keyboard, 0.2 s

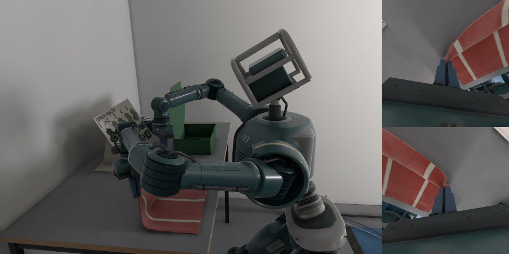R -141 476 1172, -1 100 -1, -56 1 83, 3. L -202 477 835, 2 100 0, 84 -1 55, 3. Base. Camera 600, -2 30 95, 100 5 0

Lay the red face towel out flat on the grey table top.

R> a30 f28 w7 L> a29 f29 w6 x1
